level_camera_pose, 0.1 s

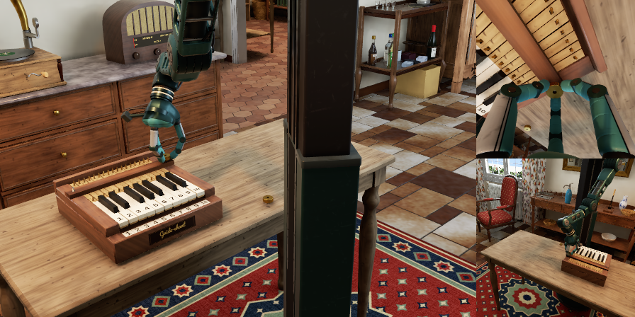R -219 566 1337, 1 100 1, 38 -1 93, 21, tips 0 -20 151, 16 9 151, -16 9 151. Base. Camera 680, -1 40 92, 100 3 0
R445642584501600501538499593021t500500500i500500500m500500500 B500500500

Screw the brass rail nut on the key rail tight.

R446641584500600500577500564006t500512495i485492492m516491491
